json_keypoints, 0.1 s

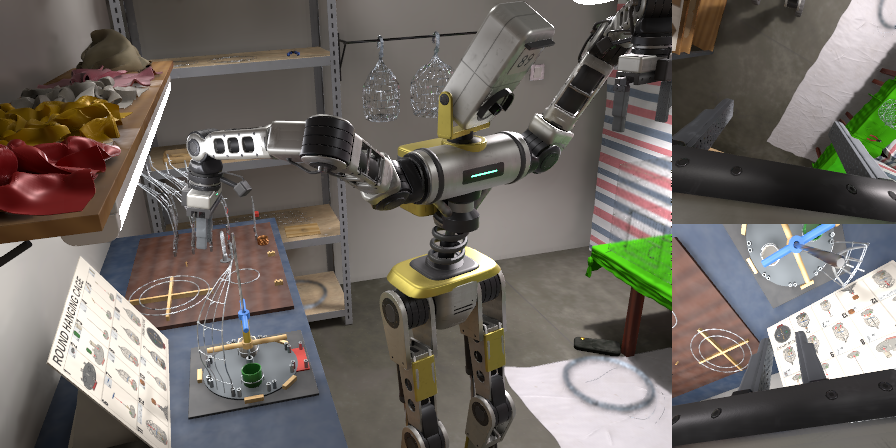R -66 -607 311, -8 -15 -99, 87 -49 0, 27. L 379 136 531, 0 0 -100, 0 100 0, 110. Base. Camera 1060 -842 791, -83 41 -38, 46 89 -6
{"right": {"points": [-56.3, -589.4, 429.5, -86.4, -595.8, 311.2, -45.5, -618.5, 311.2]}, "left": {"points": [379.5, 135.8, 651.5, 379.5, 200.7, 531.4, 379.5, 70.7, 531.5]}, "base": [0.0, 0.0, 0.000]}

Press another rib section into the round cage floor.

{"right": {"points": [-81.4, -583.6, 420.9, -108.7, -598.0, 302.7, -63.0, -608.2, 302.6]}, "left": {"points": [379.3, 135.8, 651.5, 379.4, 200.7, 531.5, 379.3, 70.7, 531.5]}, "base": [-0.1, 0.0, 0.000]}
